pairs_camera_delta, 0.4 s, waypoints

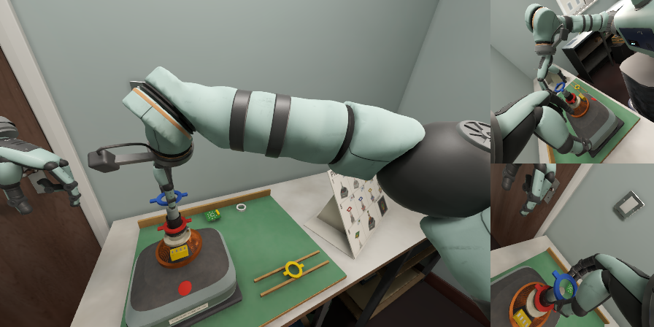R -156 66 336, -3 92 40, -51 -35 78, 41, tips 13 11 105, 20 65 105, 6 65 106. L -325 68 273, 4 97 25, -96 11 -27, 33, tips 13 -8 104, 12 -71 105, 5 -37 62. Base. Head -2 7. Camera 1264, 1 -91 -41

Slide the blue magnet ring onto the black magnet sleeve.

R: position x=-2 y=+34 z=+15 rotation rx=+0.9 ry=+0.2 rz=-0.5 grip=-15 thumb thumb_x=+1 thumb_y=+14 thumb_z=-2 index index_x=-1 index_y=-8 index_z=-1 middle middle_x=+0 middle_y=-7 middle_z=-2 | L: position x=+0 y=+0 z=+0 grip=+1 thumb thumb_x=+0 thumb_y=+1 thumb_z=+0 index index_x=+0 index_y=+0 index_z=+0 middle middle_x=+0 middle_y=+0 middle_z=+0 | base forward=+0 left=+0 turn_left=+0.0 | head pan=+0.0 tilt=+0.1
